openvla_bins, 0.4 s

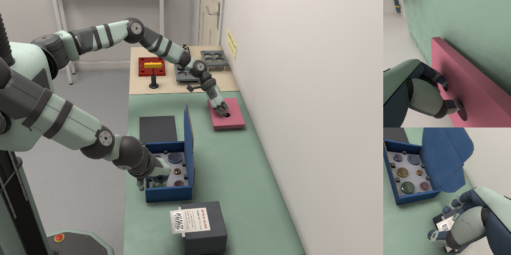R -105 143 938, -22 72 66, 77 -29 57, 22, tips 13 15 104, 13 63 105, 6 37 63, -9 34 55. L 133 -63 1473, 61 52 60, -11 -69 71, 11, tips 13 -22 104, 13 -54 106, 6 -37 56, -8 -35 50. Base. Camera 878, 3 -79 -61

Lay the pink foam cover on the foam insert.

128 128 128 128 128 128 70 128 128 128 128 128 128 128 128 128 128 128 128 116 74 84 128 128 128 0 128 128 128 128 128 128 128 128 128 128 128 128 128 128 128
